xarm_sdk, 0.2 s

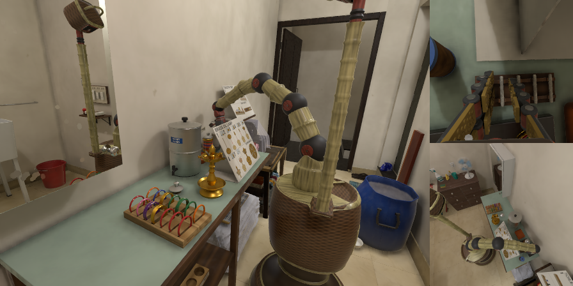R 589 -276 51, -31 16 -94, 0 99 17, 22. Base. Camera 32 1035 501, 42 -86 -29, -90 -44 2
arm.set_servo_cartesian([589.1, -276.5, 51.2, 169.8, -17.5, -176.7])
arm.set_gripper_position(142)
base.move(0.0, 0.0, 0.0)

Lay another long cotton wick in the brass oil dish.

arm.set_servo_cartesian([588.7, -275.6, 46.6, 169.9, -17.5, -176.8])
arm.set_gripper_position(71)
